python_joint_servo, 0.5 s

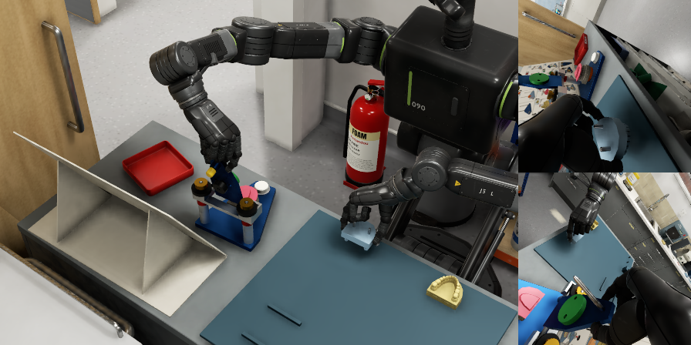R joints 117 29 -85 38 126 -97 -78, 614 -227 229, 17 1 -99, -8 100 0, 20, tips 15 23 124, 15 70 125, 6 45 63, -10 43 56, -22 42 51. L joints 102 41 -89 116 80 -51 -15, 475 33 62, 42 2 -91, -5 100 0, 40, tips 15 -10 124, 15 -85 125, 6 -45 62, -10 -43 56, -22 -41 51. Torso joints 212. Base. Camera 1465 540 1293, -57 -45 -69, -60 80 -2
right.servo_j([2.043, 0.500, -1.489, 0.670, 2.195, -1.696, -1.358])
right.gripper.move(0.020)
right.move_thumb(0.015, 0.023, 0.124)
right.move_index(0.015, 0.070, 0.125)
right.move_middle(0.006, 0.045, 0.063)
right.move_ring(-0.010, 0.043, 0.056)
right.move_little(-0.022, 0.042, 0.051)
left.servo_j([1.785, 0.713, -1.547, 2.030, 1.396, -0.891, -0.261])
left.gripper.move(0.040)
left.move_thumb(0.015, -0.010, 0.124)
left.move_index(0.015, -0.085, 0.125)
left.move_middle(0.006, -0.045, 0.062)
left.move_ring(-0.010, -0.043, 0.056)
left.move_little(-0.022, -0.041, 0.051)
torso.move(0.212)
base.move(0.000, 0.000, 0.000)

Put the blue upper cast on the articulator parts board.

right.servo_j([2.042, 0.506, -1.487, 0.684, 2.194, -1.688, -1.356])
right.gripper.move(0.005)
right.move_thumb(0.015, 0.045, 0.118)
right.move_index(0.018, 0.047, 0.118)
right.move_ring(-0.010, 0.042, 0.056)
right.move_little(-0.021, 0.042, 0.051)
left.servo_j([1.742, 0.749, -1.578, 2.051, 1.349, -0.855, -0.271])
left.gripper.move(0.025)
left.move_thumb(0.015, -0.028, 0.122)
left.move_index(0.016, -0.067, 0.124)
left.move_ring(-0.010, -0.042, 0.056)
left.move_little(-0.021, -0.041, 0.051)
